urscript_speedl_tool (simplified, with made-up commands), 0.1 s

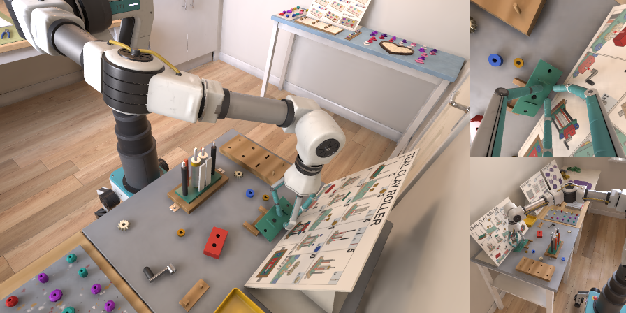R 202 616 414, 0 100 0, 77 0 -64, 26, tips 0 -19 199, 17 10 199, -17 10 199. Base. Camera 637, 7 69 72, 100 -10 0

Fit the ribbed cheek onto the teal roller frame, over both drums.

speedl(in_tool([-0.004, 0.000, -0.012, -0.20, 0.00, 0.00]), a=5)
rq_move(215)
set_thumb([0.000, 0.000, 0.000])
set_index([0.000, 0.000, 0.000])
set_middle([0.000, 0.000, 0.000])
set_base([0.000, 0.000, 0.00])
